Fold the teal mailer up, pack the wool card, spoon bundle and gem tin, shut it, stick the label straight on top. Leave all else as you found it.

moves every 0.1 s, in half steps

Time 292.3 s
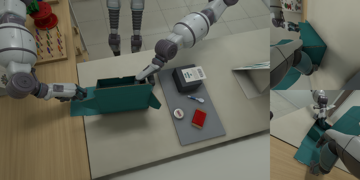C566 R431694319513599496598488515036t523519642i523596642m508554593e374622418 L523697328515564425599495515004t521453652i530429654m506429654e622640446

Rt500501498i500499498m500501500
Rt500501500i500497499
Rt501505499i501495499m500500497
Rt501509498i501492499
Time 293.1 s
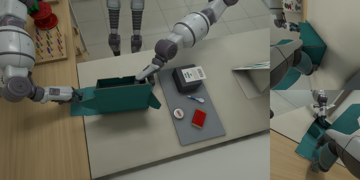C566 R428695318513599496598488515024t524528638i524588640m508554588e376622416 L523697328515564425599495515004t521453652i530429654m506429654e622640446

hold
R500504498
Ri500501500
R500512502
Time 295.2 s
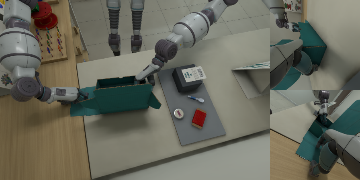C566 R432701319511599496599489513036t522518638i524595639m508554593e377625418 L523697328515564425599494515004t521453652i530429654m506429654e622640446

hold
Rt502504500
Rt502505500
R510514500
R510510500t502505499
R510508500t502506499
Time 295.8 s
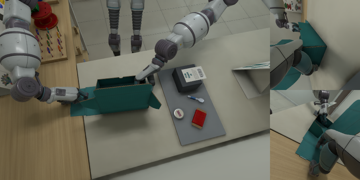C566 R432701319511599496599489513035t523519639i524595639m508554593e377625418 L523697328515564425599494515004t521453652i530429654m506429654e622640446

R512504500502498498500
R514492500500498504500
R516478502496500512500t502506498e480478502
R522468502494500524500t502507497e474468500
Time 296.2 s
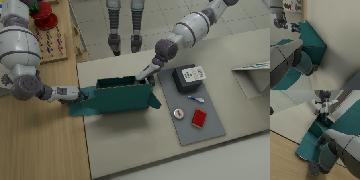C566 R432699319507600495599494514036t524518639i524595639m508554593e375623418 L523697328515564425599494515004t521453652i530429654m506429654e623640446

R528468502492500534500t501508497e480462492
R536476504493498538500t500508497
R540478505493498538500
R544484505491498538500
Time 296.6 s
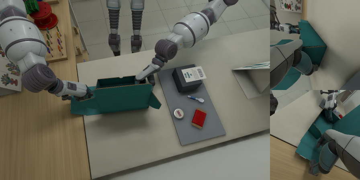C566 R436691319478597487596523514035t525520638i524595639m508554593e373616415 L523697328515564425599494515004t521454652i530429654m506429654e622640446

R546490507491498538500t499508497
R552492507491498538500
R556496507494498536500t499508497
R542502505496498524500
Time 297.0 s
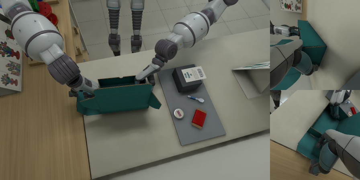C566 R444688321455587481587548512032t524523636i524595639m508554593e377610410 L523697328515564425599494515004t521453652i530429654m506429654e622640446

hold
hold
Rt500504500
Rt500503501
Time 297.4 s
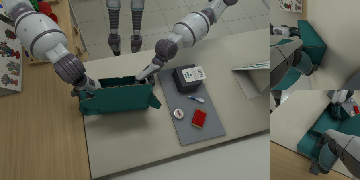C566 R445688321453586480586550512031t523524636i524595639m508554593e379610408 L523697328515564425599494515004t521454652i530429654m506429654e622640446

hold
Rt499503501
Rt499503501i499501500
R488512496504502490500t499503501
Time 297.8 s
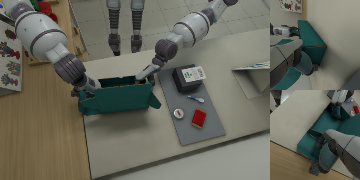C566 R445688321454586480586549512033t523522637i524595639m508554593e379610408 L523697328515564425599494515004t521453652i530429654m506429654e622640446

R470514496506502476500t499503501
R460518493508502468500
R460520493508502464500
R468522494508502464500e480522526
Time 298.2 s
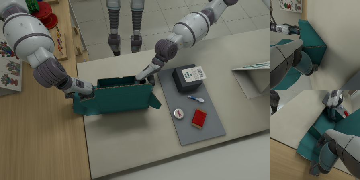C566 R438690320472595486595529513035t522520639i523596639m508554593e374613413 L523697328515564425599494515004t521454652i530429654m506429654e622640446

R470524494508502464500i500499500e486524522
R470520494508500464500t501506499e492524520
R468514494506500464500t501506498
R468508492506500464500
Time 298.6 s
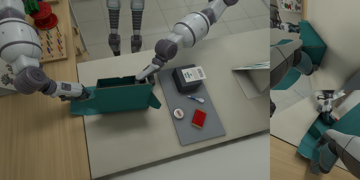C566 R434692320493599491599508514031t523523638i523595639m508554593e371618417 L523697328515564425599494515004t521454652i530429654m506429654e622640446

R466506494506500466500t501503499
R474506496504500476500t501498500
Rt500496501
hold
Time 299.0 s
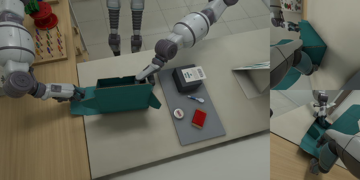C566 R430693319510599494599491514032t524523637i524595639m508554593e372621419 L523697328515564425599494515004t521454652i530429654m506429654e622640446

hold
R500504498
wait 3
R498506498502500500500
hold
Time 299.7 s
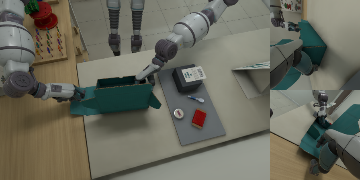C566 R430693319509599494599491514033t523522638i524595639m508554593e372621419 L523697328515564425599494515004t521454652i530429654m506429654e622640446

R500504498
hold
Rt500499500i500501501
Rt501495506i500507508m500501508
Rt501483513i502519514m499512535
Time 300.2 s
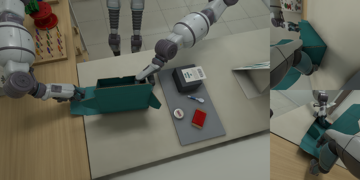C566 R430693319509599494599491514035t523520639i523597642m508554595e372621419 L523697328515564425599494515004t521454652i530429654m506429654e622640446

Rt499474514i504526513m497546556
Rt495472507i505526505m498571549
Rt500482502i505515500m499563525
Rt501492500m500533505
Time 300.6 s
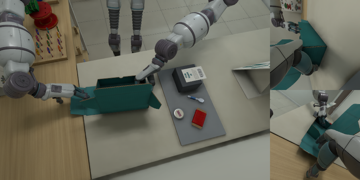C566 R430693319509599494599491514114t521490652i528629654m506619655e372621419 L523697328515564425599494515004t521454652i530429654m506429654e622640446

Rt501497500m500512500
hold
Rt499501500i500497501m500499499 Lt503480492i500513495m500506497
R500502500500500498500 Lt504473489i499517493m500509496
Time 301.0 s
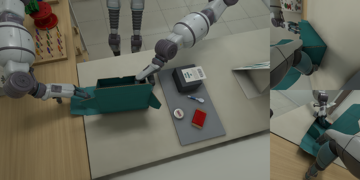C566 R430693319509599494599491514119t522487652i530630654m506630655e372621419 L523697328515564425599494515004t521453652i530429654m506429654e622640446

R502502500500500496500t499504501m500498500
R502500500500500496500i500499500m500499500
R502500498500500496500t500509502i500496501m500498500
R502500498498500496500t500504500i500498500m500497500
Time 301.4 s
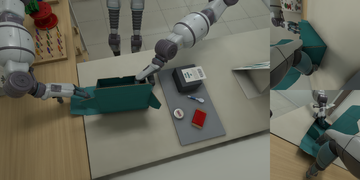C566 R430692320512599494598489514114t521492653i530626655m506627654e372622419 L523697328515565425599494515003t520453652i528429653m505430653e622640446

R502500500498500494500t500505500i500496500m500494500
R502500500i500496499m500494500
R502500498500500496500t500504500i500496500m500495500
R504500498500500496500i500495500m500495500
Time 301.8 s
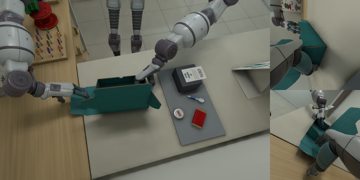C566 R431692320515599493598486514103t522497653i530620654m506620654e371622420 L523697328515565425599494515003t520453652i528429653m505430653e622640446

R502500500500500496500t500507501i500495501m500497500
R502500500500500496500t499500500i500499500m500499500
R502502500500500496500t500502500i500498500m500497500
R502502500500500496500t500502499i500497499m500495500
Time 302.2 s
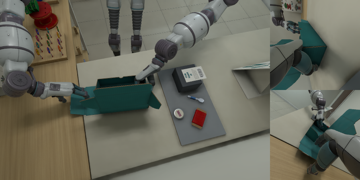C566 R431691320518598493598483514096t521501654i530617655m506617654e371623421 L523697328515565425599494515003t520453652i528429653m505430653e622640446

R502502500500500496500i500496500
R502500498500500496500t500503500i500495500m500495500
R502500498500500496500t500505500i500494500m500495500
R504500498500500494500t500505500m500495500
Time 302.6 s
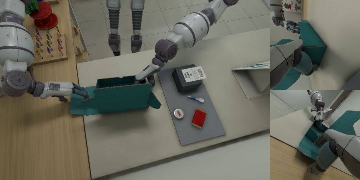C566 R432691320521598493597481514085t522505653i529610655m506611654e371624421 L523697328515565425599494515003t520453652i528429653m505430653e622640446

R506504500500502494500t500504500i500495500m500495500
R512506500500502494500t500504500i500495500m500495500
R516508500500500494500t500505500i500494500m500495500
R518510500502500492500i500495500m500495500
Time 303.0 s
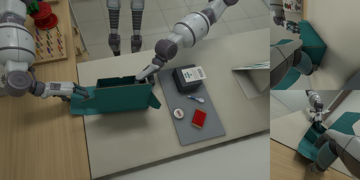C566 R434691321525597493596476513073t522511653i529604654m506604654e371625422 L523697328515565425599494515003t520453652i528429653m505429653e622640446

R516510500502500492500t500504500i500495500m500495500
R510506500t500504500i500496500m500495500
R508502498500500496500t500504500i500495500m500495500
R504498498t500501500i500499500m500499500
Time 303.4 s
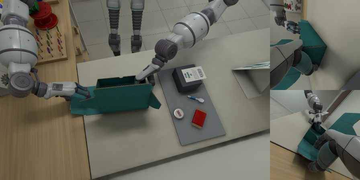C566 R437692321529596493595472513063t522515653i529598654m506598654e373627422 L523697328515565425599494515003t520453652i528429653m505429653e622640446

R502498498500500498500t500508500i500495500m500499500
R498496496500500498500t501518498i500489499m500496499
R498496498t501521497i500487498m500493498e496494498
R500496498502500498500t502525495i500484497m500491498e496492498
